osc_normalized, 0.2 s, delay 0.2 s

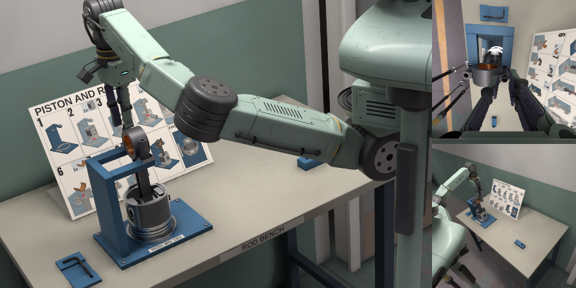R 758 122 1054, 0 0 -100, 93 -36 0, 19. Base. Camera -239 1142 1711, 53 -71 -47, -83 -54 -11

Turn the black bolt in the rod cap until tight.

[-0.001, -0.001, -0.013, 0.002, 0.002, 0.610, 0.68, 0.000, 0.000, 0.000]
